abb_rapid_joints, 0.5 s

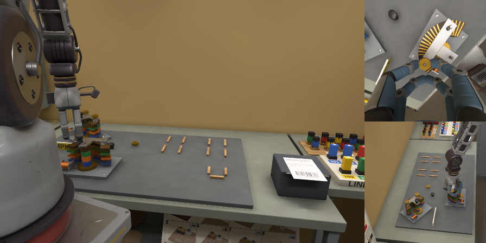R joints -37 34 121 0 26 167, 605 275 114, -1 -1 -100, -65 -76 1, 17, tips 17 -17 146, 18 16 146, -18 5 142, -18 -5 142. Torso joints 498. Base. Camera 84 -312 388, 87 38 -31, 40 -92 1
MoveAbsJ [-36.5,33.9,121.0,0.1,26.0,167.3], vmax, fine, tool0;
g_MoveTo 17.4;
Set_thumb [17.5,-17.5,145.5];
Set_index [18.4,16.0,145.8];
Set_middle [-18.4,5.0,142.1];
Set_ring [-18.4,-4.8,142.2];
Set_torso [498.3];
Set_base [0.0,0.0,0.0];

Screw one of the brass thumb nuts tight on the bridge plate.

MoveAbsJ [-36.5,33.7,121.1,0.0,26.0,164.9], vmax, fine, tool0;
g_MoveTo 21.6;
Set_thumb [17.6,-20.0,145.8];
Set_index [18.4,17.8,145.9];
Set_middle [-18.4,6.8,142.5];
Set_ring [-18.4,-6.5,142.5];
Set_base [0.0,0.1,0.0];
